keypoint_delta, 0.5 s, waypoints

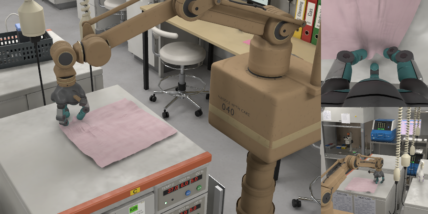R -299 774 1306, 0 100 0, -99 0 -15, 39, tips 0 -29 120, 28 16 120, -24 14 120. Camera 1957, 0 49 87, 100 0 0

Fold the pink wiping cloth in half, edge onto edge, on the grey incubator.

R500501500479500497519499503t500509500i492496500m511494502
